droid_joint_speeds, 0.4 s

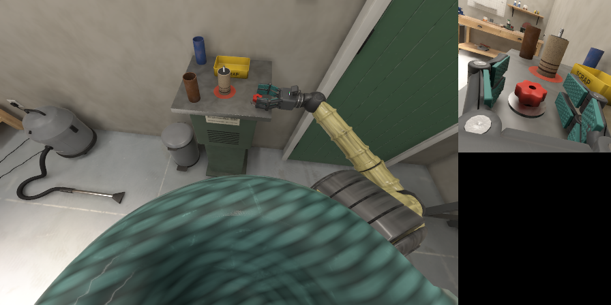R joints 160 130 20 120 134 48 -72, 582 -370 915, 53 85 2, 85 -53 1, 77. Torso joints 579. Base. Head -23 60. Camera 111 -27 1410, 46 -19 -87, -39 -92 0

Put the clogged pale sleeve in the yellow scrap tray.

[0.01, -0.02, 0.01, 0.01, 0.00, -0.01, 0.02, 0.32, 0.000, 0.000, 0.000, 0.000, 0.00, 0.00]
